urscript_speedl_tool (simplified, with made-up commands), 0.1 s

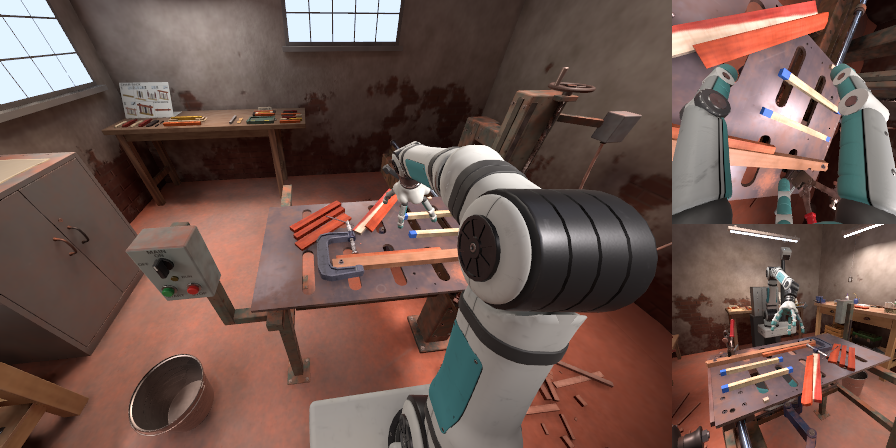R 260 450 650, 32 83 47, 93 -16 -34, 158, tips 0 -90 147, 85 -28 147, 53 73 147, -53 73 147, -85 -28 147. Base. Head -7 40. Camera 630, 0 64 77, 100 0 0

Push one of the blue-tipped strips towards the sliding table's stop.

speedl(in_tool([0.103, 0.043, 0.196, -0.15, -0.01, 0.20]), a=5)
rq_move(0)
set_thumb([0.000, 0.000, 0.000])
set_index([0.000, 0.000, 0.000])
set_middle([0.000, 0.000, 0.000])
set_ring([0.000, 0.000, 0.000])
set_little([0.000, 0.000, 0.000])
set_base([0.000, 0.000, 0.00])
set_head([0.00, 0.00])
